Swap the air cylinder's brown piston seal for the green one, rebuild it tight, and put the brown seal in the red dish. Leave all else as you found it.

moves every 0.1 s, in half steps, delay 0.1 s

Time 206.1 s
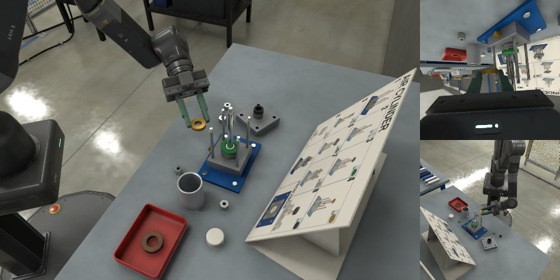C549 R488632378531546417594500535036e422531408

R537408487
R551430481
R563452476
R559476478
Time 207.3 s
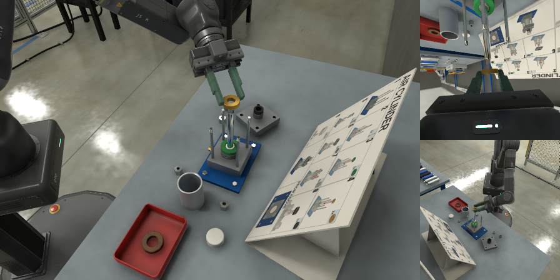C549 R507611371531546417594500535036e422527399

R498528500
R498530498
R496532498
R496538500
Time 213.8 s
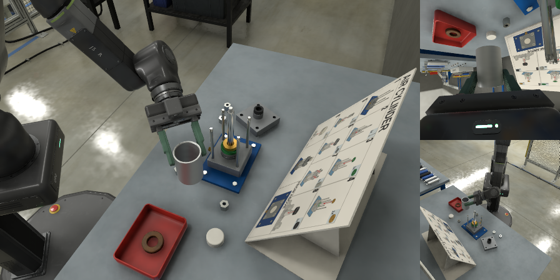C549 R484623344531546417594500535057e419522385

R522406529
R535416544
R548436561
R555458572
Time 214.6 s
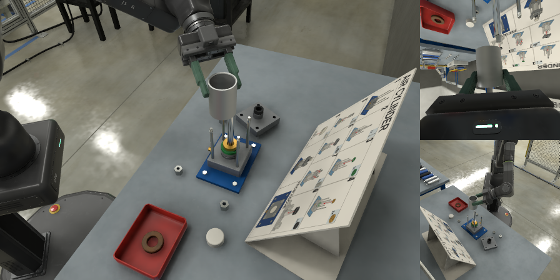C549 R504599368531546416594501535057e413520394

R513498519
hold
hold
hold
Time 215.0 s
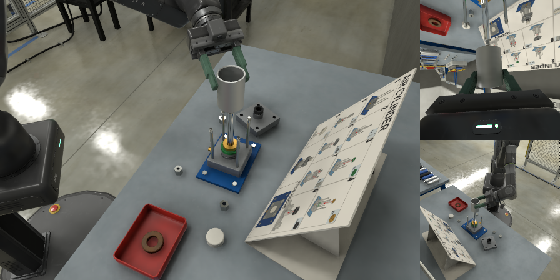C549 R507599372531546417594500535057e416523397

hold
hold
R498518500
R498542500
R500564498
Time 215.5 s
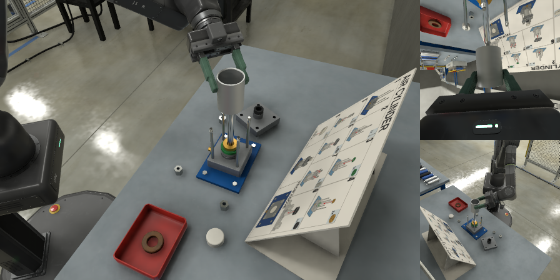C549 R507602372531545417594500535057e417523397

R500578498
R498584498
R498584500
R496576500
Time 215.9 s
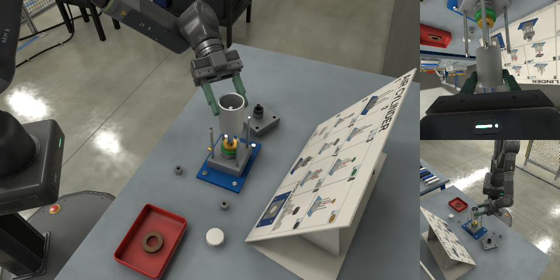C549 R507620372531545416594500535057e425530400

R498564500
R498546500
R498532498
R498524498
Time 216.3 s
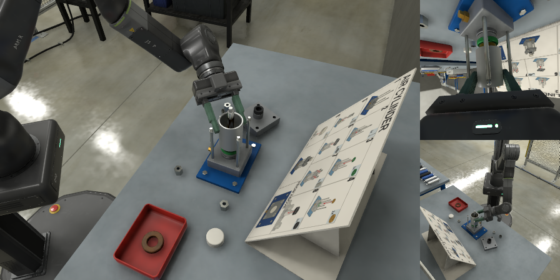C549 R507633372531545416594500535057e432537403

R498522500
R498522500
R498522498
R498522498
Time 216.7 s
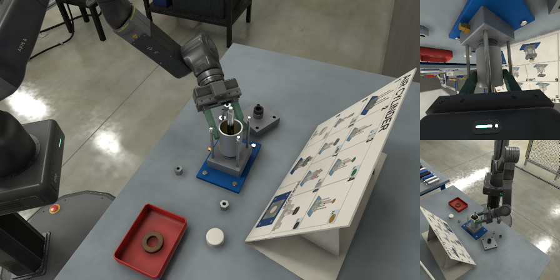C549 R507638372531545417594500535057e434541404

R498520500500500500514
R498510500500500500506
R498502500
hold
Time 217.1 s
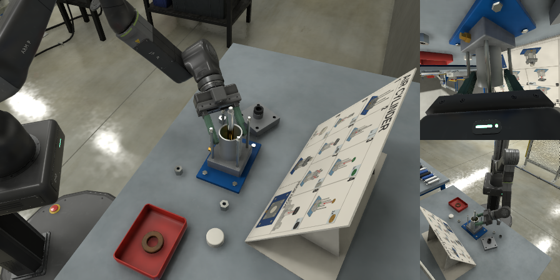C549 R507642372531545416594500535068e436543404

hold
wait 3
R489498519
R483496543
R478494564504500500500
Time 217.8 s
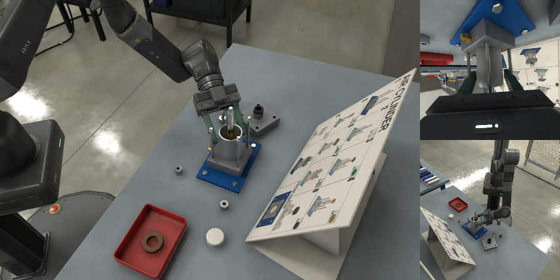C549 R506642373531546417594500535063e436543406

R481498571510502499486
R500502562526506498500
R521508549542510501500
R537510540550514503500
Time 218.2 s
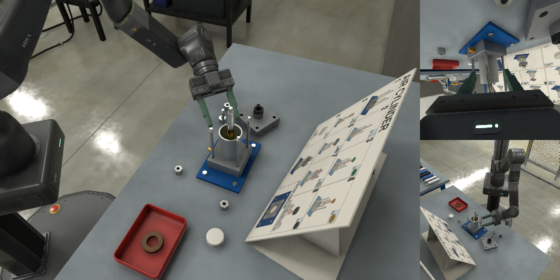C549 R504642388530553421594496533063e431542412

R542510535552516502500
R542510533552516502500
R540508531552518504500
R540508531551518507500
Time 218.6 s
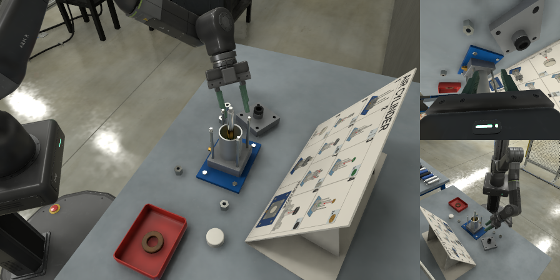C549 R513645396521580444598488518049e432541409

R542508533551520509500
R540506535551522511500
R538504533549520513500
R534502528541518513500
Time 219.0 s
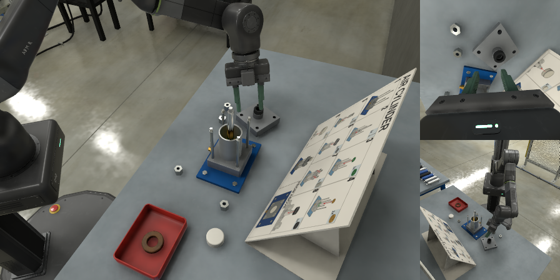C549 R522647404509597476600491498049e438545403

R526500522533514510500
R513498513518508505500
R502498504
hold
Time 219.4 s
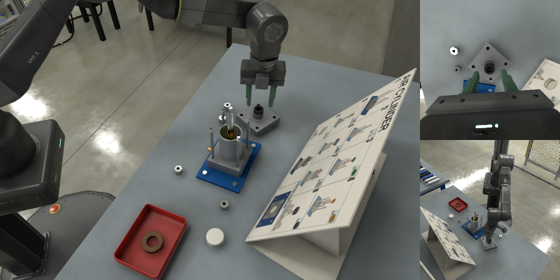C549 R529647409500600499599499487049e444551399

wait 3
R498498498
hold
R498500498
hold
hold
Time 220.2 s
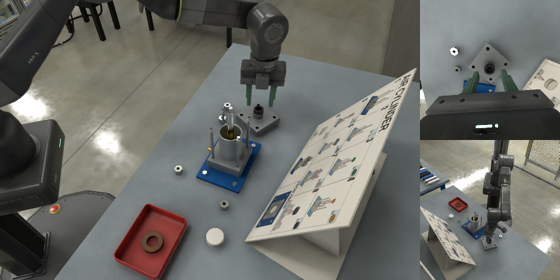C549 R528647409500600500599500487049e444551399

hold
R498512500
R498526500
R498534500
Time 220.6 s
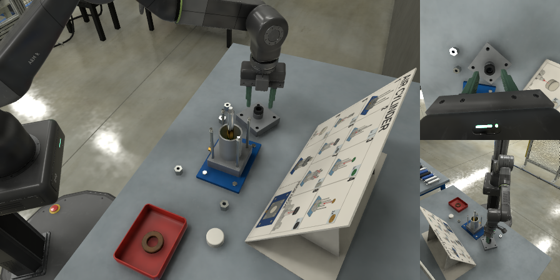C549 R528649409500600499599500487049e444551399

R498536500
R498532500
R498528500502500500500
R496516500
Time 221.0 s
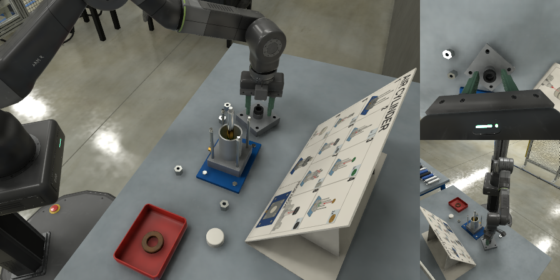C549 R528657409500600500599500487049e446555400

hold
hold
R500498500500500500469
hold
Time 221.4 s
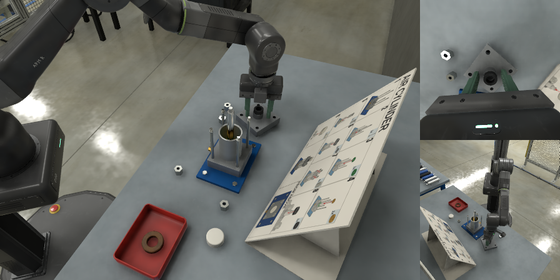C549 R528658409500600500599500487049e447556400

hold
hold
hold
hold
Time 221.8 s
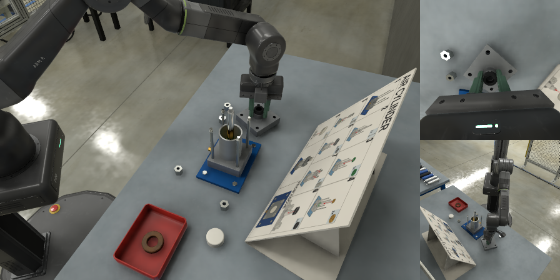C549 R528659409500600500599500487029e447556400

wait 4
R498496500
hold
hold
R498474498500502500500
R496448494500506500500
R489422483500516500500
R480406469500530500500
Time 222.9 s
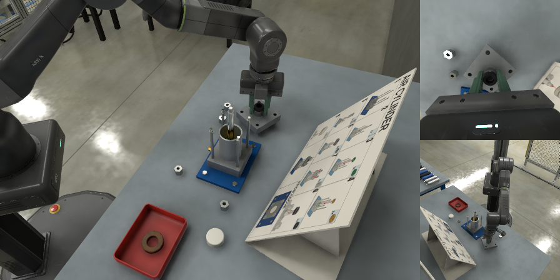C549 R528654409500600500599500485029e445553399

R475400460500538500500
R473402454500542500500
R473404454500544500500
R471402454500544500500
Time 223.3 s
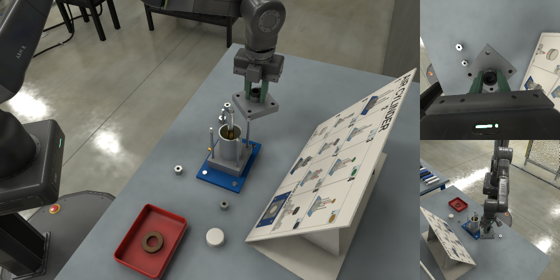C549 R523634401500600500591500459029e437540394

R471402454500544500500
R471404454500544500500
R471410452500546500500
R468422446500546500500
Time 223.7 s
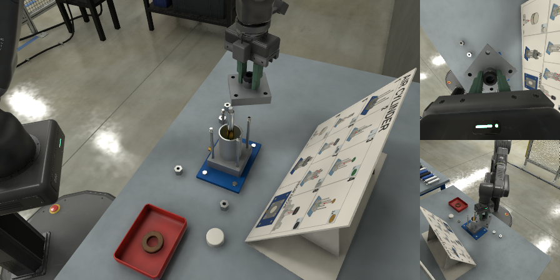C549 R517613391500600500572500431029e428529387

R464454440500546500500
R460486437500544500500
R466508446500534500500
R475514462500522500500
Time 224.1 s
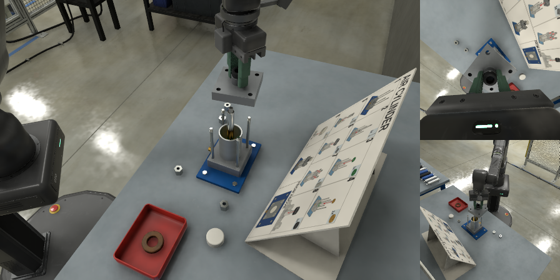C549 R510603378500600500544500410029e419522381

R487508481
hold
hold
hold
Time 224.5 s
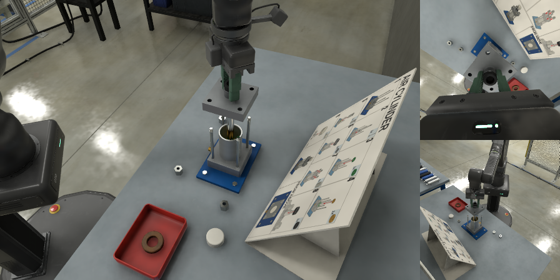C549 R507606372500600500535500406029e418520379

hold
R498516500500502500500
R498536500
R498548500
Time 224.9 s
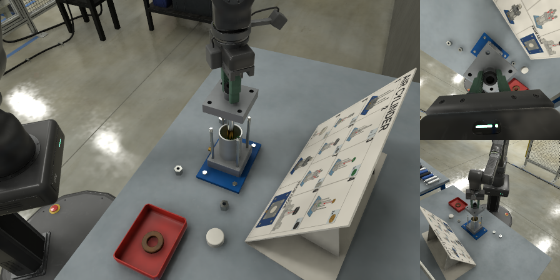C549 R507609372500600500534500406029e418521379

R496548500
R496540500
R496532500
R498524502
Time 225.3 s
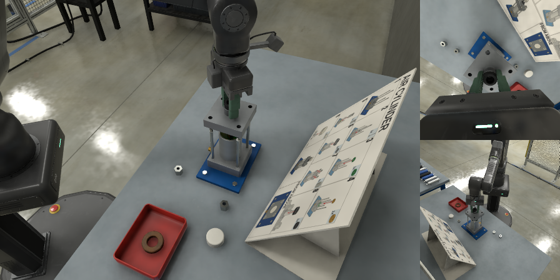C549 R507619372500600500534500406029e421523379

R498522500
R498522500
R498522500
R498520500
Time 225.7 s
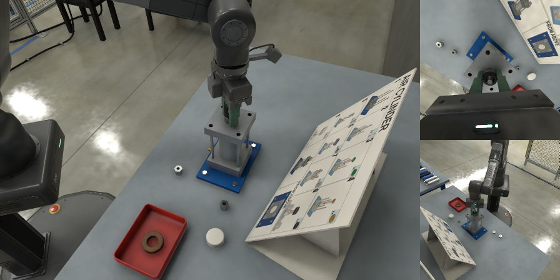C549 R507626372500600500534500406029e424525379

R496520500500500500517
R496512500
hold
hold
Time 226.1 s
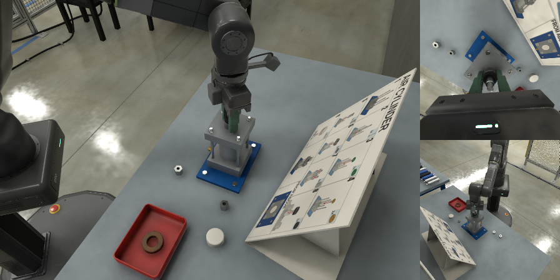C549 R506630372500600500534500406029e425526379

hold
hold
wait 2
R498478500
R498456500
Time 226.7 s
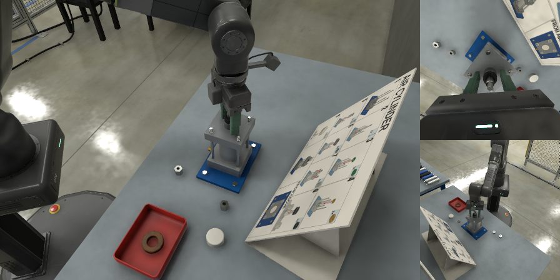C549 R506629372500600500534500406046e425526379

R494442496
R487440491500504500490
R470454474500510500500
R453476457500514500500
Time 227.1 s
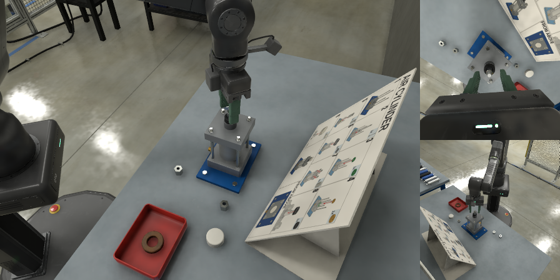C549 R505618372500600500533500406046e421522379

R444496444500520500500
R444512438500524500500
R462536438500526500500
R486558445498526500500
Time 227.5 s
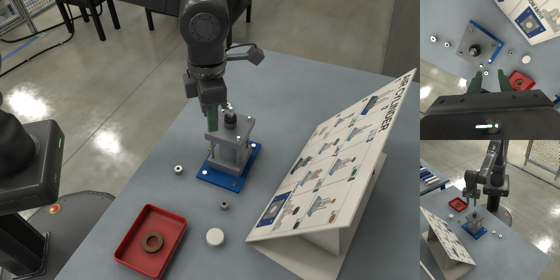C549 R494617360500600501519500402036e412517374

R509576453498524502500
R519582459500524500500
R523584458500524500500
R523584460500524500500
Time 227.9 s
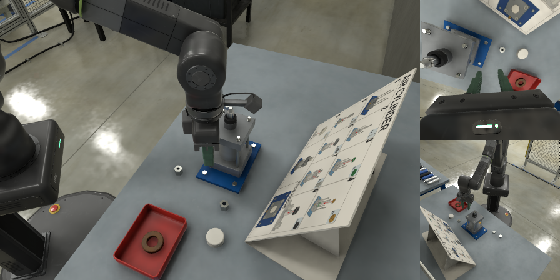C549 R495633349500600500500500400036e421522369

R524582462500522498500
R522574466498520498500
R516556473498516500500
R513538483500512500500
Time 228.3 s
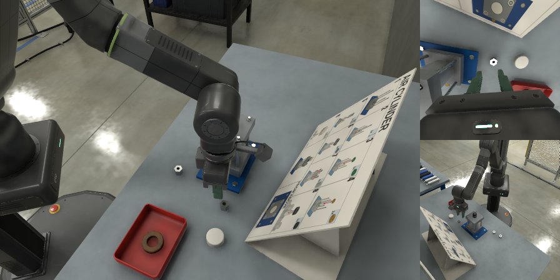C549 R500651340500600500482500402036e433533364

R505518492500506498500
hold
hold
hold
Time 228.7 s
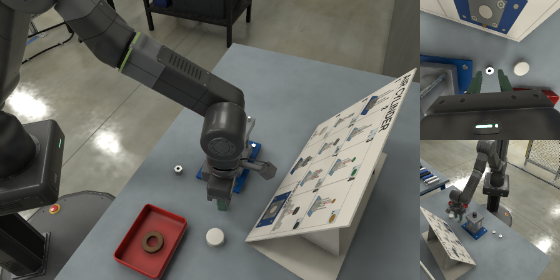C549 R502657338500600500477500403036e437537362

hold
hold
hold
R498498502
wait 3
R496516502
R496532502
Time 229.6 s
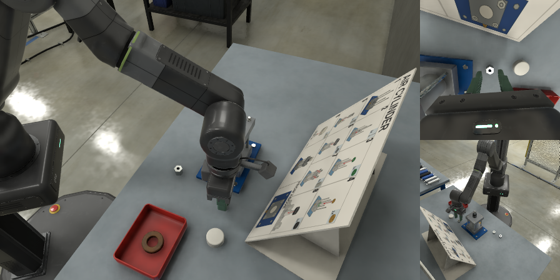C549 R502657338500600500477500403036e437537362

R496536502500502500500
R498532502
R498518502
hold
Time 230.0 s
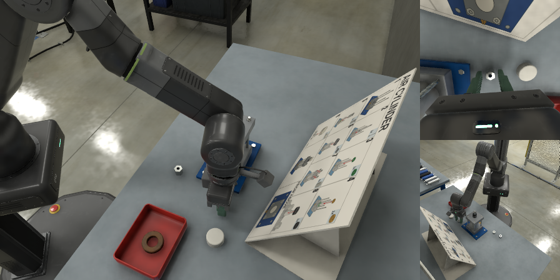C549 R502664338500600500476500403036e440541362

hold
R498498500500500500464
hold
hold
hold
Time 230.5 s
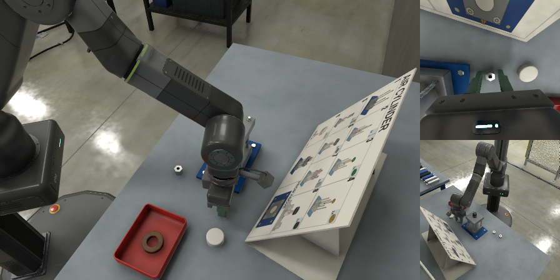C549 R502665338500600500476500403028e440541362

hold
hold
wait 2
R498478502500498500500
R498456502500490500500
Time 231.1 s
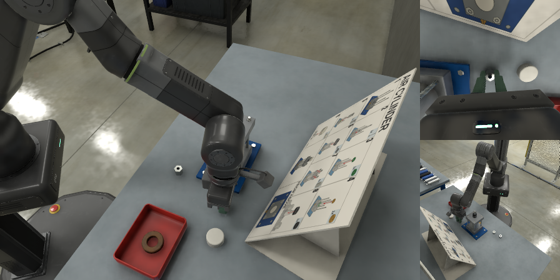C549 R502664338500600500477500403018e440541362

R498444502500466500500
R498444504500440500500
R498444506500418500500
R501444508500404500500
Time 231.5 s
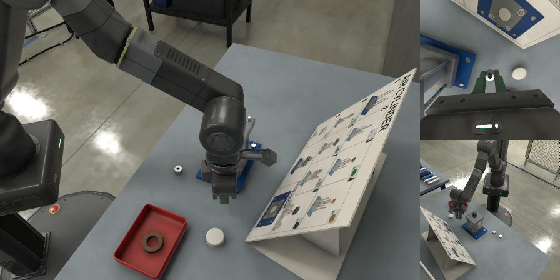C549 R502653339500600500510500400018e436536363

R503444508500398500500
R503446510500396500500
R503450516500396500500
R505452522500396500500
